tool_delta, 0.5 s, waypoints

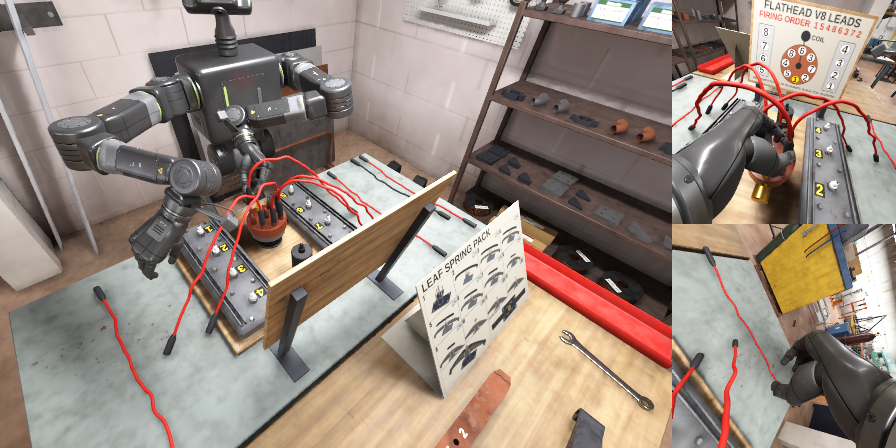R -345 552 436, -30 94 17, -48 0 -88, 17, tips 15 24 124, 15 69 125, 6 43 74, -10 40 66, -21 39 60. L -215 557 714, -20 70 -69, -95 4 32, 3, tips 16 -35 123, 16 -59 124, 6 -45 63, -10 -43 56, -22 -42 51. Base. Camera 764, 3 68 73, 100 -5 0

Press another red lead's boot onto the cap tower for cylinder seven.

R500500500500500500499t500499500i500500500m500500500r500500499l500500499 L506486526500493499497t504469486i507532482m500500500r500500500l501501501 B500500500
